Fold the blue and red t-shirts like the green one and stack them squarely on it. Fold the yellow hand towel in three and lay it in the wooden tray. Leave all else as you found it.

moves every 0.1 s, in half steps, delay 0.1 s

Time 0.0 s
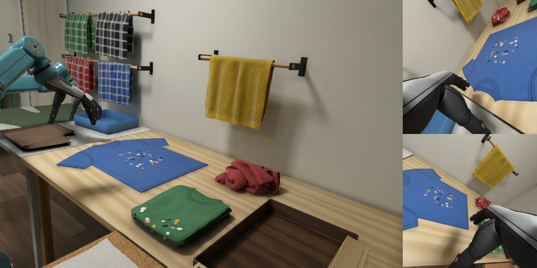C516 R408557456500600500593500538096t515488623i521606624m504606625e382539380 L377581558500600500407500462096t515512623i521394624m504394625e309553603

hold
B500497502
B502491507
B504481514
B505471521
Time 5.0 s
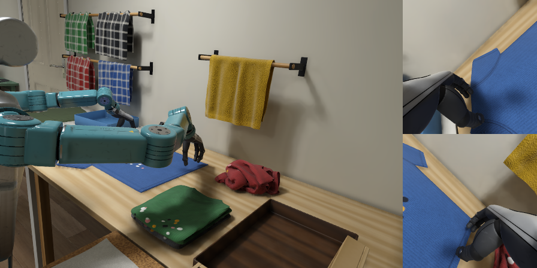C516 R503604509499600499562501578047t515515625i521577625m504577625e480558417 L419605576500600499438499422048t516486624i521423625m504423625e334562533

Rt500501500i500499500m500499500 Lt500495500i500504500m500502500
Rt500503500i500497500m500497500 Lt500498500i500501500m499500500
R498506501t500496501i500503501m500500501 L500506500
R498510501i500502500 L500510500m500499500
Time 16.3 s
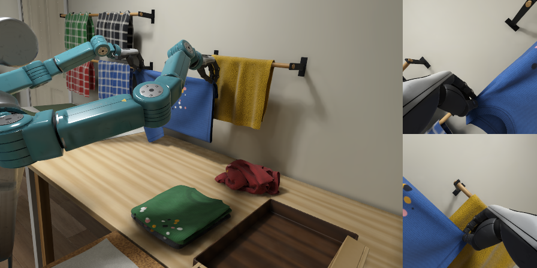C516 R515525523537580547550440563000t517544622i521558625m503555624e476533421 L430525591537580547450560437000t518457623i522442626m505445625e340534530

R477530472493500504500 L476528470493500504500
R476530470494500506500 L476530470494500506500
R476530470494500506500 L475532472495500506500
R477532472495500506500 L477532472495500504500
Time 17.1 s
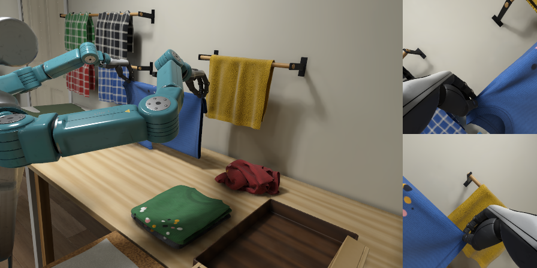C516 R505538511532586540554449567000t517544622i521558625m503555624e482538408 L420538579532586540447551433000t518457623i522442626m505445625e326541534

R479536473495500506500 L477538473493500504500
R479536473493500504500 L477536472493500504500
R476536470493500504500 L476536470493502504500
R476538470495500506500 L476538470495500506500
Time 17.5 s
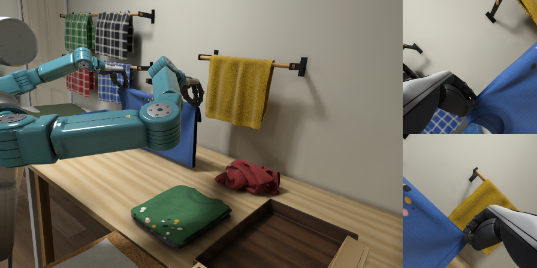C516 R500546505530588536555453569000t517544622i521558625m503555624e484541403 L415546573529588536445547431000t518457623i522443626m505445625e321544535

R476538470495500506500 L477540472495500506500
R477540472493500504500 L477540472493500504500
R477540472493500504500 L477538472493500504500
R477540472494500506500 L477538472494500506500m500512494
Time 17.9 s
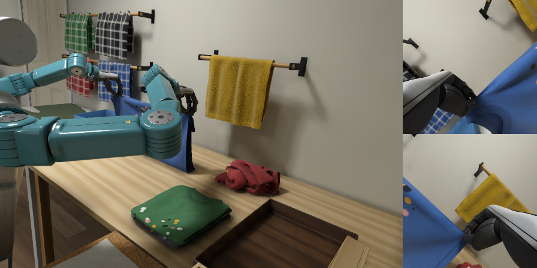C516 R495554498527591533557458570000t517544622i521558625m503555624e485544397 L410555566527591533443542429000t518457623i522443626m505445625e315548536

R478540469494500506500 L477538472494500506500
R479538471493500504500 L477540472494500506500
R477536473493500504500m501489494 L477538472493500504500e477506499
R477538473494500506500e502502479 L477538473493500504500
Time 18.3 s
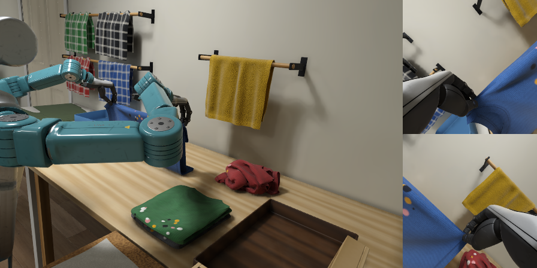C516 R490563492524593529558463572000t517544623i521558625m503555624e486547393 L405563560523593529442537428000t518457623i522443626m505446625e311551536

R479538473494498506500 L479536473493500504500
R479534473493500504500t504532481i498473487 L479536473494500506500
R480536475494500506500m502492496 L480536475494500506500
R480536475494500506500 L478538475494500506500
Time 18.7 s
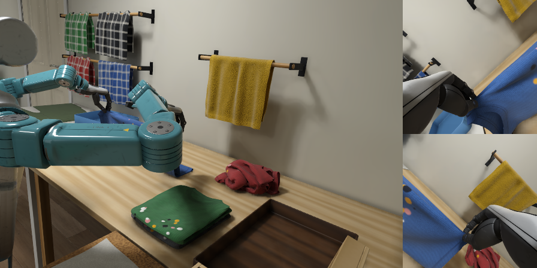C516 R485571486520595525559468574000t517544622i521558625m503552623e486548388 L400571554520595525441532426000t518457623i522443626m505446625e306553535

R479538473494500506500 L479538473494500506500
R479538473493500504500 L479538473494500506500
R480538475491500505500 L480536475492500507500
R480538475492500507500 L480536475492500507500
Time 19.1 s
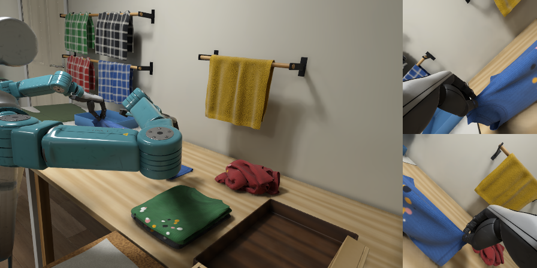C516 R481579480516597520561474575000t517544623i521558626m504552623e486550385 L395579548516597520440526425000t518457623i522443626m505446625e303555535

R480536475494500506500 L480536475493500504500
R480534475494500506500 L480536477493500504500t503466481
R480534477494500506500 L480536477494500506500
R483534478493500504500 L482534476494500506500
